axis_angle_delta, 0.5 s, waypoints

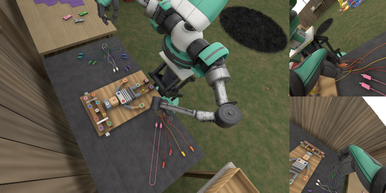R 437 -147 514, 0 0 -100, 100 0 0, 8, tips 22 31 125, 21 63 125, 5 45 116, -9 32 67, -20 34 61. L 285 244 88, 0 3 -100, 100 6 0, 4, tips 22 -34 124, 23 -58 126, 4 -48 119, -9 -33 67, -20 -34 60. Base. Camera 671 409 928, -34 -33 -88, -83 55 12

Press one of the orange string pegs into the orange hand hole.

right position: 0.0 0.0 0.0; gripper: 0.8; thumb: 0.0 0.0 0.0; index: 0.0 0.0 0.0; middle: 0.0 0.0 0.0; ring: 0.0 0.0 0.0; little: 0.1 0.0 0.1
left position: 4.5 -19.1 0.0; rotation: -0.99 -0.08 0.07 25.3; gripper: 0.0; thumb: 0.1 -0.6 -0.2; index: -0.1 0.6 -0.2; middle: 0.0 0.0 0.0; ring: 0.0 0.0 0.1; little: 0.1 0.0 0.0
base: 0.0 0.0 0.0
